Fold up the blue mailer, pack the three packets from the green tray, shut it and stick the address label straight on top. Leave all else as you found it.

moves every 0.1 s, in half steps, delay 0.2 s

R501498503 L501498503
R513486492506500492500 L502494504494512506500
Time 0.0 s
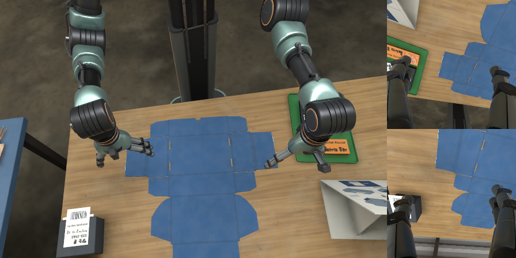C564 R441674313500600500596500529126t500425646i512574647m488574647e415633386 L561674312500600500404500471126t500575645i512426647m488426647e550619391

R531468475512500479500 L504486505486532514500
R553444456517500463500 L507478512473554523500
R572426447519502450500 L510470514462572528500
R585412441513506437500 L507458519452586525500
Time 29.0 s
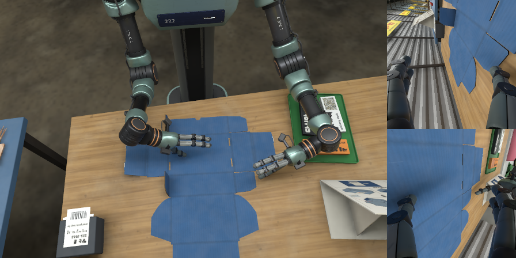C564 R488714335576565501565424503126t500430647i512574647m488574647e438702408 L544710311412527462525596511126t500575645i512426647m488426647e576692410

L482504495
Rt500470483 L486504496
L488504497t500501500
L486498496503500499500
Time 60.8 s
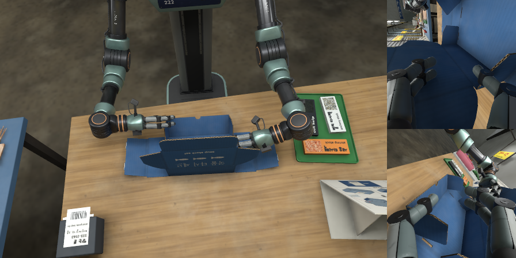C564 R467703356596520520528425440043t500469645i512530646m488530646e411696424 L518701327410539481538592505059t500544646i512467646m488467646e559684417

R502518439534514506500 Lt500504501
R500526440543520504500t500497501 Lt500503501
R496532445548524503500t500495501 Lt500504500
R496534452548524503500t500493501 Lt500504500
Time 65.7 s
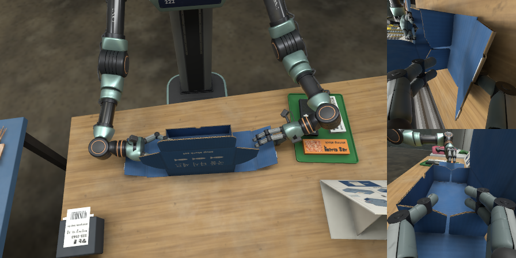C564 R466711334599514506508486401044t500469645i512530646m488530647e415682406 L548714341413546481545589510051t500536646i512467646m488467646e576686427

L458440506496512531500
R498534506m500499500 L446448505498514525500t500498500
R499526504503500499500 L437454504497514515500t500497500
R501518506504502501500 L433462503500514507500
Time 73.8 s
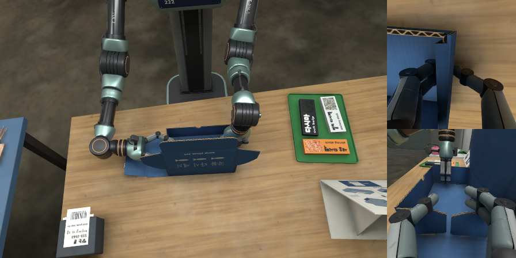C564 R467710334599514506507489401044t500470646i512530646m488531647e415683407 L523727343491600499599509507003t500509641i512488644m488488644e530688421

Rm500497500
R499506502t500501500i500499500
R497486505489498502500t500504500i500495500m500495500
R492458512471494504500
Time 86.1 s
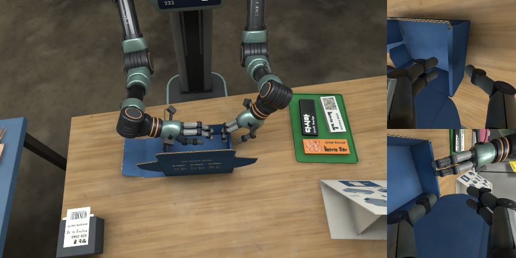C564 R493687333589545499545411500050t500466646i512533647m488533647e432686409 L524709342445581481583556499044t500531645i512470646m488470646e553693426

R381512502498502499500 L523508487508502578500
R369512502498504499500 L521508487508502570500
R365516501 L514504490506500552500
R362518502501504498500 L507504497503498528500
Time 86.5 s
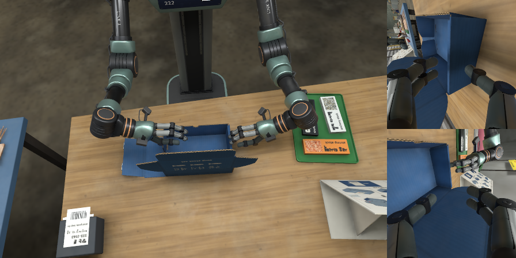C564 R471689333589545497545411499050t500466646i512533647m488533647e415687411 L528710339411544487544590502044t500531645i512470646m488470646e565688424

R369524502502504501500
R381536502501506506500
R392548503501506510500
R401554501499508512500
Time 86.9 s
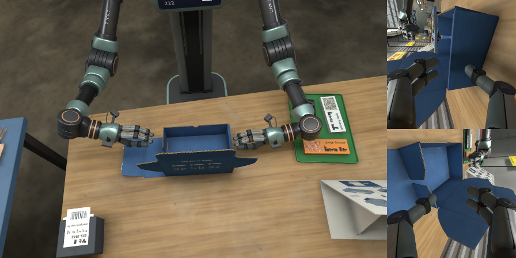C564 R443694333589545495545411497050t500466646i512533647m488533647e397684414 L529710338405527487527596504044t500531645i512470646m488470646e566687423

R411550500501508510500
R427540502502506508500
R451524501500504507500
R477510502
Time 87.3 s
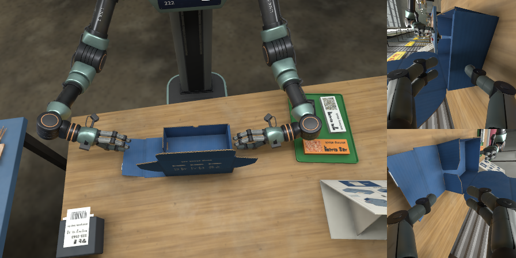C564 R423705333586551490550414494050t500466646i512533647m488533647e389681416 L529710338405528487527596504044t500531645i512470646m488470646e566687423

hold
hold
R503498502
hold
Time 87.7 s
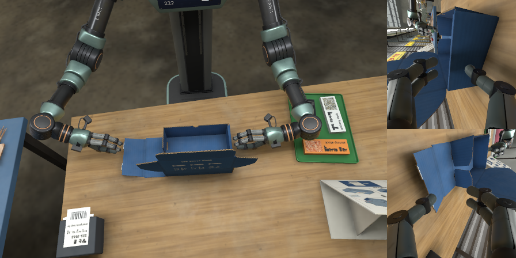C564 R419707333584553489553415494050t500466646i512533647m488533647e388681416 L529710338405528487527596504044t500531645i512470646m488470646e566687423

R502496504
R503494507 L498496503
hold
hold
hold
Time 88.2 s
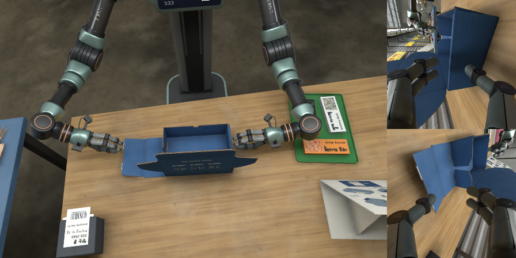C564 R419707333584553489553415494050t500466646i512533647m488533647e388681417 L528710338405528487527596504044t500531645i512470646m488470646e566687423

R500524500501500503500 L491518503
R498550499502498508500 L481538504
R501568498502498508500 L481546504
R504564498502500508500 L489536502
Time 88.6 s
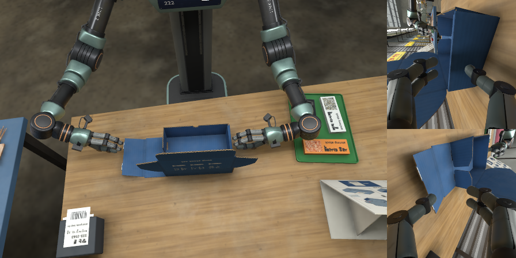C564 R419710333583554490554416494050t500466646i512533647m488533647e389681416 L527713338405528487527596504044t500531645i512470646m488470646e565688423

R519544503501500503500 L496520502
R535516504499500497500 L499510504i500503500m500503500
R548502503499500494500 Li500506500m500506500
R553498504 Li500508500m500507501
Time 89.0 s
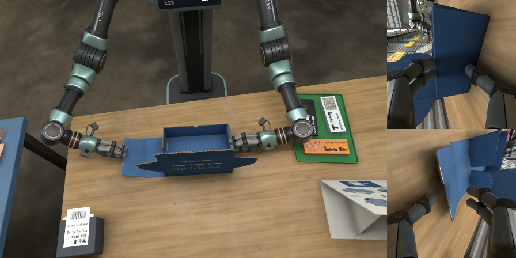C564 R421721333582557491557418494050t500466646i512533647m488533647e393683415 L525718338405527487527596504049t500531645i512465647m488465646e564687422

R552498506499500497500 Lm500509500
R547496505499500494500 Li500510499m500510500
R534482503498500492500 Li500510499m500510499
R521466504499500490500 Li500511499m500511499
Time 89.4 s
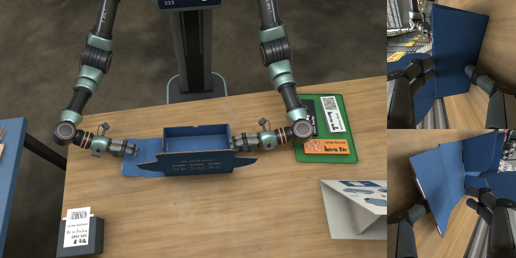C564 R432721333583555491554416494050t500466646i512533647m488533647e397687417 L525718338404527487526596504049t500531645i512465647m488465647e564687422

R513450506500496486500 Li500511499m500511499
R513442509499492480500t500501500 Li500512498m500512498
R522438510497490472500 Li500512498
R530438513498490467500t500502499 Li500512498m500512498
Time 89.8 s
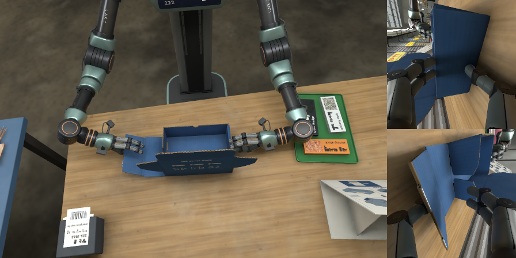C564 R436714334588547492547412495051t500464646i512533647m488533647e397687418 L525718338404526487526596504047t500531645i512467647m488467647e564687422

R539442514498488470500t500503499 Li500512498m500512498
R548446515498486477500 Li500513497
R559452516500486486500 Lm500513498
R563460513500488493500t500502500 Li500513498
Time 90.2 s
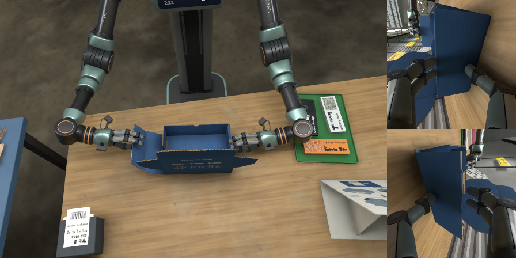C564 R443701337596528498528404499051t500465645i512533647m488533647e399687416 L525717338404526487526596503046t500531645i512468647m488468647e564687422

R560472511501490498500 Li500513498m500513498
R550482507
R531492504 Lm500513498
Li500514498
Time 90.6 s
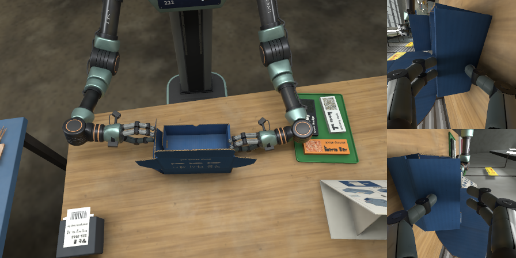C564 R455694340597525506525403501049t500467645i512533647m488533647e405688415 L525717338404526487526596503045t500531645i512468647m488469647e563687422

Rt500500501
Li500514497m500514497
Rt500499501 Li500514497
hold
R501500498 Li500514497
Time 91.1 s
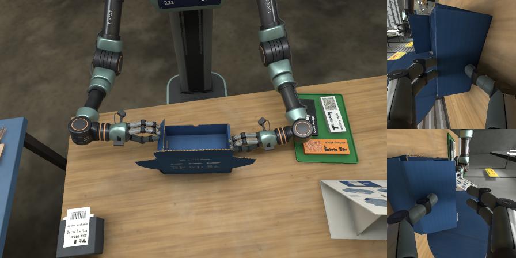C564 R457694340597524506524403501048t500468646i512533647m488533647e406688415 L525717338404526487526597503045t500531645i512469647m488469647e563687422

R501502498t500498500
Lm500514497
Rt500498500 Li500515496
Rt500498500
Rt500497500
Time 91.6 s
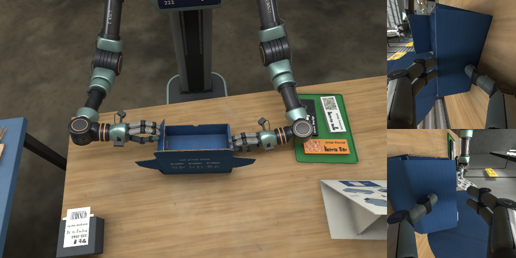C564 R457694340597524506524403501049t500467646i512533647m488533647e406688415 L525717338404526487526597503044t500531645i512470646m488470647e563687422

R499502504500502500500t500505500i500492500m500492500 Li500515497
R494508513500506500500t500505500i500490500m500490500
R489514517500506500500t500505500i500495500m500495500
R491518511499504502500t500505500i500495500m500495500 Lm500514497
R493518503499500504500t500502500i500498500m500498500
R496518499500500507500t500509497i500493498m500492498
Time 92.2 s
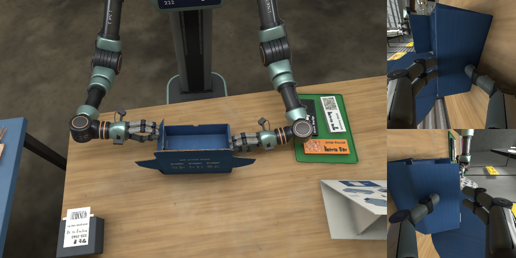C564 R455696342597525503525403501037t500472645i512525647m488526647e404691419 L525717338404526487526597503044t500531645i512470647m488470647e563687422

R496516499501500510500t500515495i500487496m500487496
R497512501500500514500
R504506501498500528500t500494503i500504502m500505502
R512502501499498552500i500509503m500510503
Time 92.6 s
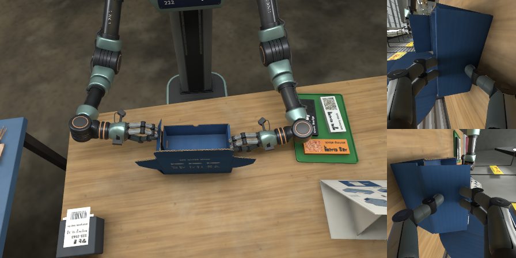C564 R454700342595530503530405501015t500484642i512516644m488516644e403691419 L525717338404526487526597503044t500531645i512470647m488470646e563687422

R514500500498500568500i500510503m500512504
R513502499497500573500t500497501i500505501m500508502
R510512499499500559500i500501500m500506501
R510522499500500536500
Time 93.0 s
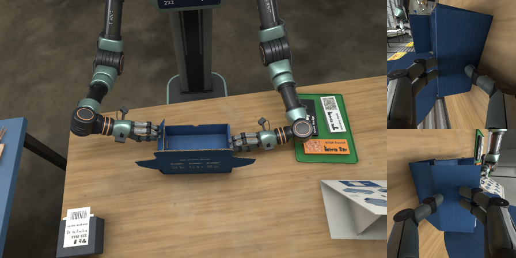C564 R455701342578563502563422502030t500476646i512522646m488523647e411690415 L525717338404526487526597503044t500531645i512470647m488470646e563687422

R509534501500500507500m500501500
R511538502502500479500m500499500
R509536501502500458500m500498500
R509530501502500443500m500496500
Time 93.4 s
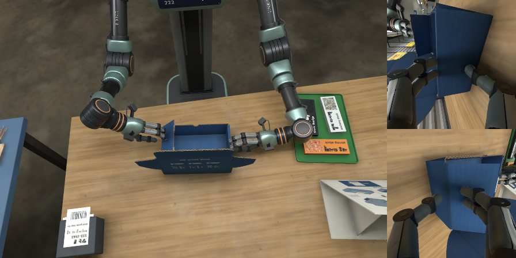C564 R457707342565576502576435502032t500476646i512523646m488528647e416691415 L525717338404526487526597503044t500531645i512470647m488470646e563687422

R504522501502500453500m500496500
R504512501501502484500i500499501
R507508500499502502500m500497499
Rm500496499
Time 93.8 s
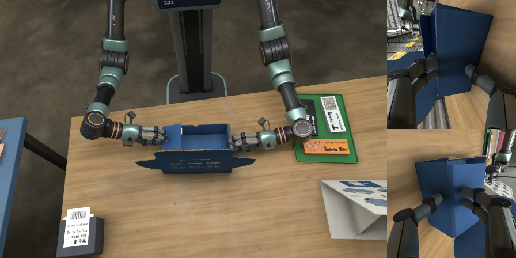C564 R458711342585552503552415502032t500476646i512524646m488526648e410693419 L525717338404526487526596503044t500531645i512470647m488470646e563687422

R504504501501500503500
Ri500498500m500497499
Ri500497500m500496499
R504504501499500504500
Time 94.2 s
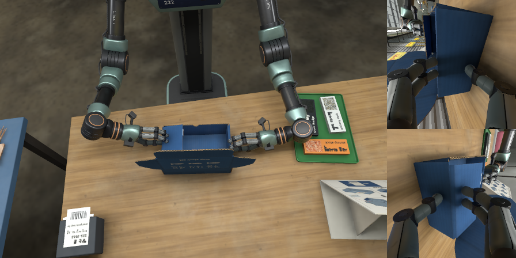C564 R459711342584555503555416502031t500476646i512524647m488525647e411693419 L525717338404526487526596503044t500531645i512470647m488470646e563687422

R507506500500500514500i500497500m500496499 Lm500513498
R512510501500500529500
R514514500499500545500t500499500i500497500m500496499
R517516499499500555500 Li500515496
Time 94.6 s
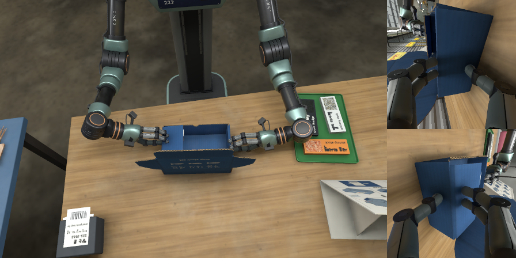C564 R459712342580560503560420502030t500476646i512524647m488524647e413693418 L525717338404526487526596503044t500531645i512470647m488470647e563687422

R517518499499500559500
R516522501498502557500
R513526502498502554500t500500499i500498499
R511526502499500545500i500498499 Lm500513497
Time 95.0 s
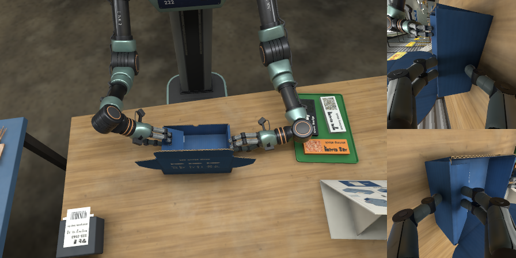C564 R461715342553585502585447503030t500475646i512523647m488522646e428692416 L525717338404526487526597503044t500531645i512470646m488470647e563687422

R507524500501500534500t500501499
R502526501501500520500m500499500
R496530499i500498500
R493528500499500504500t500505499i500496499m500497499
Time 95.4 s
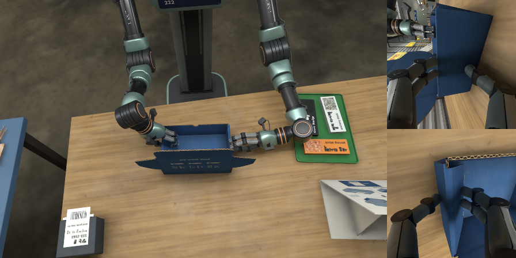C564 R463720342527596501596472502030t500475645i512522646m488522646e439690416 L525717338404526487526597503044t500531645i512470646m488470647e563687422

R494520501499500509500t500508499i500494499m500494499
R497510501501500510500t500506499m500495499
Rt500497501i500503500m500503501
Rt500496502i500504501
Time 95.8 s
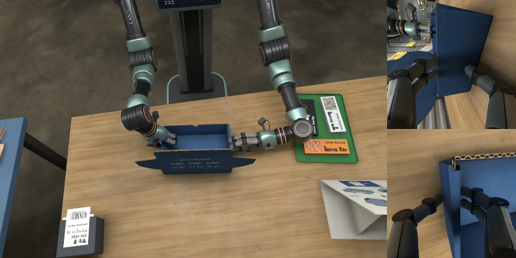C564 R462724342523597500597477503024t500479644i512520646m488520646e441691417 L525717338404526487526597503044t500531645i512470646m488470647e563687422

Rt500495502i500504501m500504501
Rt500498501
Li500515497
Rt500501499m500499500
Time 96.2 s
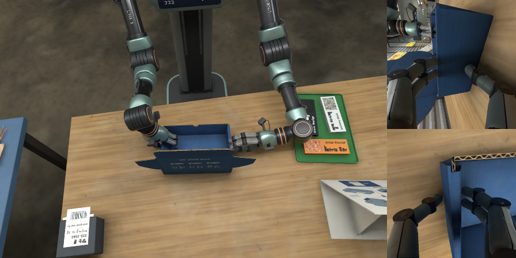C564 R461725342521598501598479502032t500475646i512525647m488525647e441691417 L525717338404526487526597503044t500531645i512470646m488470647e563687422

R500500500i500499500 Lm500512497
R500500500499500502500t500506500m500499500
Rt500505500
R498500499499500504500t500505500
R496500499i500497499m500497499
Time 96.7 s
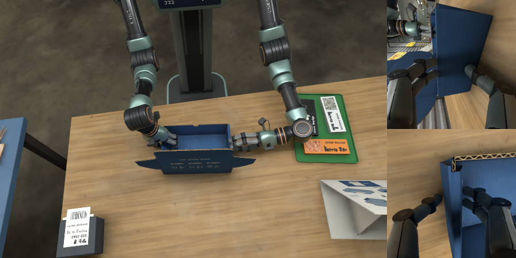C564 R462725342521598501598479503030t500478646i512525647m488525647e441691417 L525717338404526487526597503044t500531645i512470647m488470646e563687422

Rt500512496i500488497m500489497
R496500499t500520491i500481494m500481494
R496500499t500523488i500479492m500479493
hold
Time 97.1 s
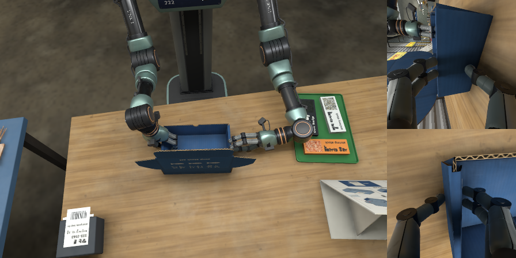C564 R461725342519598501598481503023t500483645i512523646m488523646e441691417 L525717338404526487526597503044t500531645i512470647m488470646e563687422

R496502499501500503500t500523489i500479493m500479493
R494506501501500510500i500479493
R494510501499500516500t500522489
R496516499499500516500
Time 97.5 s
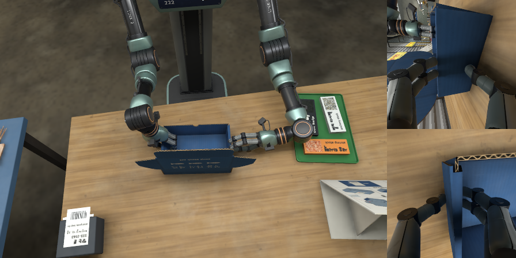C564 R461725342518598501598482503019t500485644i512521646m488521646e442691417 L525717338404526487526597503044t500531645i512470647m488470646e563687422

R496522499501500513500
R494528501
R493530500 Li500515496
hold
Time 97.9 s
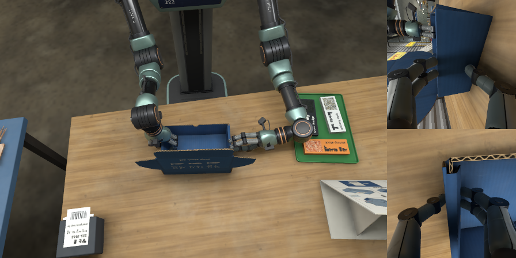C564 R461725342510599500599490503018t500485644i512520645m488520645e445690417 L525717338404526487526596503044t500531645i512470647m488470646e563687422

Li500515496
R492530502
Lm500511498
R493526500503500502500
R494516501502500497500
R494506501503500492500
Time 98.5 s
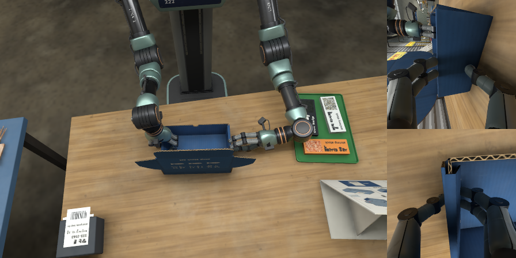C564 R461725342511599499599489503018t500485644i512520645m488519645e444690417 L525717338404526487526596503044t500531645i512470647m488470646e563687421

R494498501502500494500
R496494499502500497500
R497492501t500521489i500485495m500485495
R497492501t500523488i500485495m500486495
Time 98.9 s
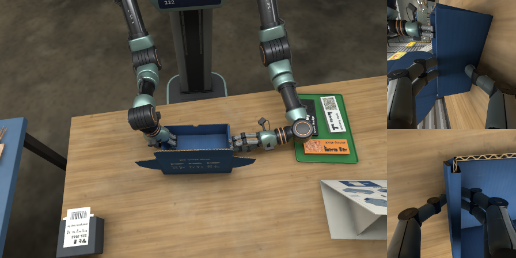C564 R460725342515599500599485503013t500486644i512516645m488516644e442691417 L525717338404526487526597503044t500531645i512470647m488470646e563687422

hold
hold
Rt500521489i500485495m500485495
hold
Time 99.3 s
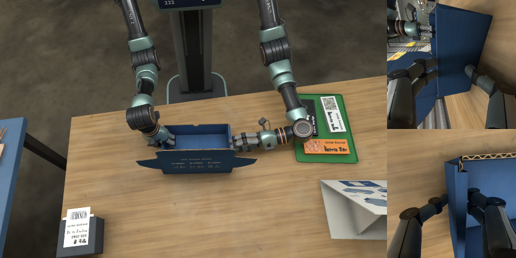C564 R460724342516599501599484503009t500489643i512515644m488515644e442690416 L525717338404526487526597503044t500531645i512470646m488470646e564687422

hold
Rt500521489i500487495
R502502501499500502500i500487495m500488495
R502508501499500504500m500487495
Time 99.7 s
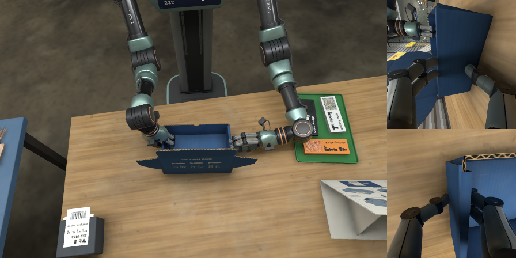C564 R460724342515599501599485503004t500491643i512511644m488512644e442690416 L525717338404526487526597503044t500531645i512470646m488470646e564687422

R502514501500500507500i500486494
R504516501499500509500
R504518501499500509500
R504520501
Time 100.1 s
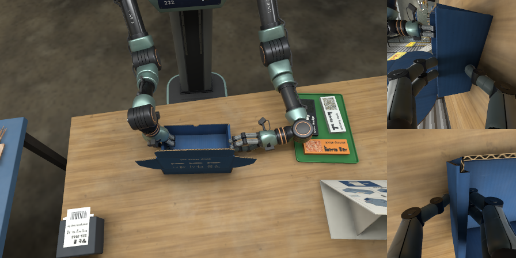C564 R460726342512599501599488503004t500491643i512512644m488512644e444690417 L525717338404526487526597503044t500531645i512470646m488470646e563687422

R502524501 Li500514497
hold
hold
R502516501t500517492i500488496m500488496 L512492503502504497500t500503501i500511498m500507499
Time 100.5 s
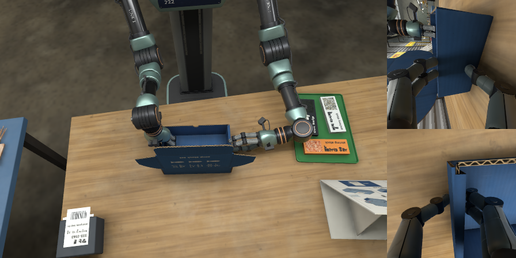C564 R460726342509600499600491503003t500491643i512512644m488512644e444690417 L525717338404526487526596503044t500531645i512470646m488470646e563687422

R502510501t500507497i500495498m500495498 L527470503t500511500i500502499m500498500
R502506501500500500500t500499500i500501500m500501500 L543454507506502499500t500514500i500494500m500489500
R503502502497500501500t500498500i500502500m500502500 L550450512508500498500i500483501m500483501
R501494506495500497500t500497500i500503500m500503500 L552470523514494497500t500506500i500483501m500486500
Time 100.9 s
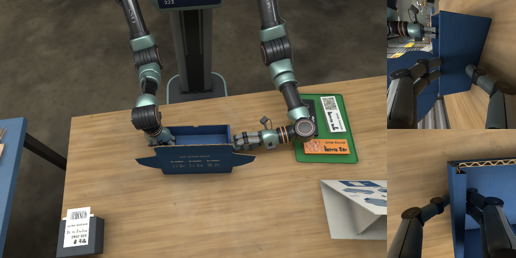C564 R460726342509600500600491503004t500491643i512512644m488512644e445690417 L528713339405528489527596504047t500538646i512475645m488472646e566686422

R498482506491500492500t500497500i500503500m500503500 L547490527517492497500i500488500
R496464507487498487500t500486501i500511501m500511501 L529502522511494498500i500493500m500496500
R494448506483498482500t500483502i500513502m500513502 Lm500498500
R492434502481498478500t500486502i500511502m500511502
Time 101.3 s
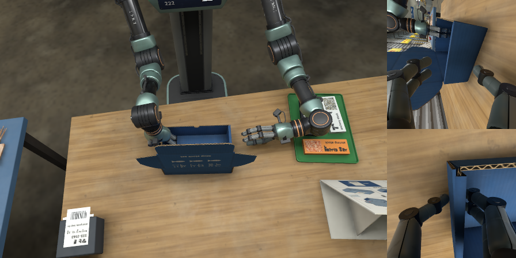C564 R460724342512599495599488504012t500487643i512516644m488516644e444693420 L539709342406531488529595515071t500546645i512457646m488457646e573687427

R491426503479500477500t500492501i500507501m500507501 L497498501
R486420503478516478500
R482428505482530483500
R487454508488520489500t500499500m500501500
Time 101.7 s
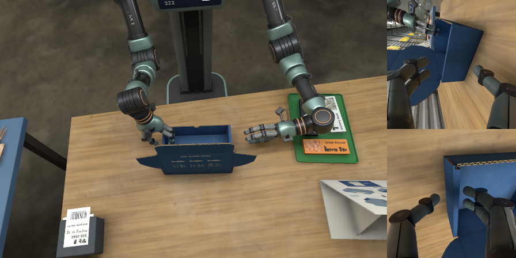C564 R459710342527594481596474506041t500471645i512528646m488528646e438695422 L539709343406531488529594516073t500546645i512455646m488456647e573687427

R494484513493498496500i500501500
R497500508498490499500
R498502503500494500500 L499498502
R499500502
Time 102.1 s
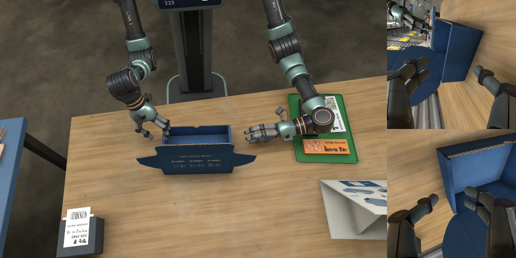C564 R457702343531591471595468500043t500469645i512529646m488529646e436697424 L539709343406531488529594516073t500546645i512455646m488455647e573687427

hold
hold
hold
R498500503
R496498502
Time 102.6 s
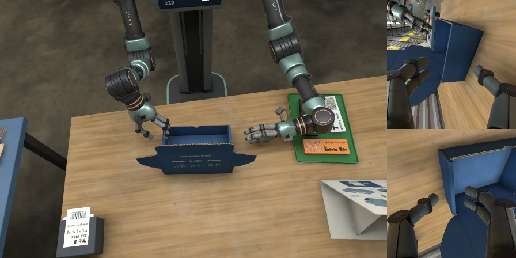C564 R457702343531591472595468501043t500469645i512530646m488529646e435697424 L539709343406531488529594516073t500546645i512455646m488455647e573687427

R498498503
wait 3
R499494502 L499494502
R499484502e498484499 L499484502e499484497
R499468502e498468499 L499468502e499466497
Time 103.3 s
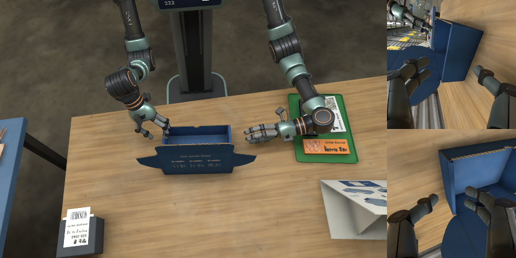C564 R457702343531591472595468501043t500469645i512530646m488529646e435697424 L539709343406531488529594516073t500546645i512455646m488455647e573687427

R498454503e498456499 L498454503e499456497
R498444503e499452494 L498444503e501456498
R499448502e499454494 L498446503e501456498
R499454502e499456497 L499452502e499456497
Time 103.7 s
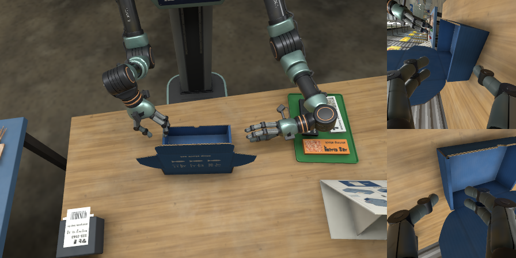C564 R457695344531591472595468501043t500469645i512530646m488529646e435689423 L539702343406531488529594516073t500546645i512455646m488455647e573680427

R499460502e498458499 L499458502e499456497
R499456502e498456499 L499456502e499456497
R499454502e498456499 L499454502e499454497
R499458502e498458499 L498458503e499456497
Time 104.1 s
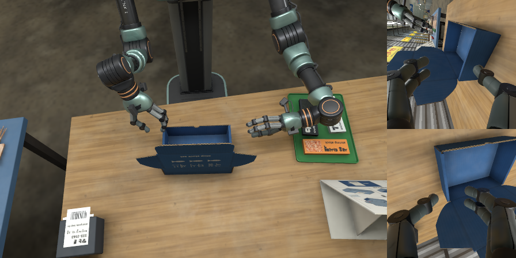C564 R457686343531591472595468501043t500469645i512530646m488529646e435680423 L539693343406531488529594516073t500546645i512455646m488455647e573671427

R499456502e498456499 L499456502e499456497
R498464503e499460502 L499462502e498456496
R499474502e498466506 L499474502e498460496
L498488503
